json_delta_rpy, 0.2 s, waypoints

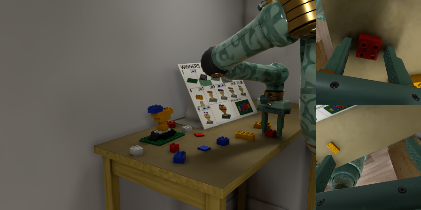R 543 -362 1188, 0 0 -100, 0 -100 0, 110. L 330 -68 821, 0 0 -100, 100 -3 0, 51. Base. Camera -269 876 1134, 80 -57 -19, -58 -81 -2

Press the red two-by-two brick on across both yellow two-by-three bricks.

{"right": {"position": {"x": -0.1, "y": 0.3, "z": 0.2}}, "left": {"position": {"x": -0.2, "y": 0.2, "z": -0.9}, "rotation": {"roll": 0.0, "pitch": -0.1, "yaw": 0.0}}}
